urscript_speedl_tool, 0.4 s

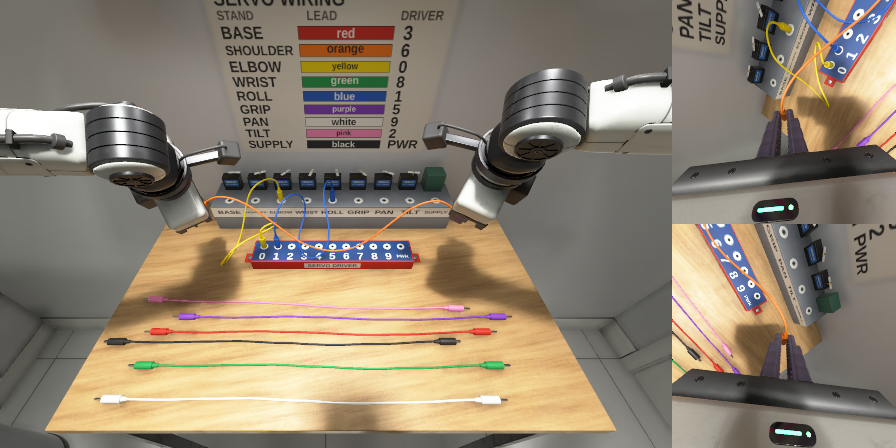R 221 342 363, 14 88 45, 52 -45 73, 10. L -255 347 385, -22 80 56, 47 59 -66, 11. Base. Head 0 46. Camera 1304, 0 72 70, 100 0 0

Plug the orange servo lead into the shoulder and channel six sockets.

speedl(in_tool([0.093, 0.007, -0.010, -0.10, 0.34, 0.61]), a=5) # right
rq_move(254) # right
speedl(in_tool([0.011, -0.068, 0.015, -0.08, 0.51, -0.49]), a=5) # left
rq_move(255) # left
set_base([0.000, 0.000, 0.000])
set_head([0.00, 0.00])
